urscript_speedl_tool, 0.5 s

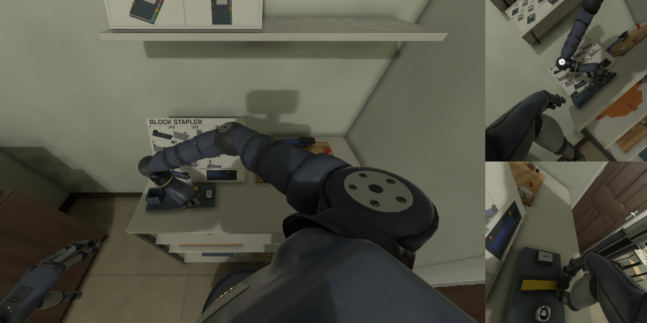R -210 622 315, 0 100 0, 91 0 -41, 20, tips 15 30 124, 24 66 126, 7 65 125, -10 40 62, -21 39 56. L -413 510 61, 7 91 42, -15 42 -89, 96, tips 15 12 123, 21 -106 124, 4 -106 125, -13 -107 122, -28 -104 102. Base. Head -41 49. Camera 1467, 0 76 65, 100 0 0

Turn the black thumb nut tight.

speedl(in_tool([0.001, 0.000, 0.000, 0.00, 0.01, 1.95]), a=5) # right
rq_move(202) # right
set_thumb([-0.001, -0.005, 0.000]) # right
set_index([0.000, 0.003, 0.001]) # right
set_middle([0.000, 0.005, 0.001]) # right
set_ring([-0.002, 0.001, 0.001]) # right
set_little([-0.001, 0.002, 0.000]) # right
speedl(in_tool([0.000, 0.000, 0.000, 0.00, 0.00, 0.00]), a=5) # left
rq_move(0) # left
set_thumb([0.000, 0.000, 0.000]) # left
set_index([0.000, 0.000, 0.000]) # left
set_middle([0.000, 0.000, 0.000]) # left
set_ring([0.000, 0.000, 0.000]) # left
set_little([0.000, 0.000, 0.000]) # left
set_base([0.000, 0.000, 0.000])
set_head([0.00, 0.00])
